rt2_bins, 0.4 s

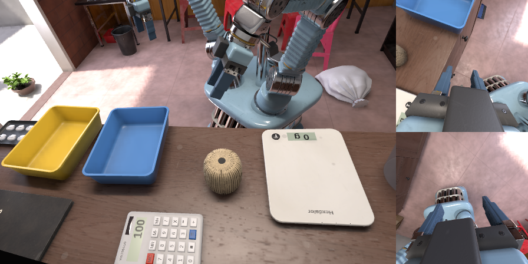R 424 -202 39, 0 0 -100, 0 -100 0, 94. L 484 317 78, 47 -22 -85, -50 -86 -6, 46. Camera 770 719 447, -32 -61 -73, -80 58 -13

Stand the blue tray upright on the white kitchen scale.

0 128 128 128 128 128 128 0 192 97 138 124 100 102 129
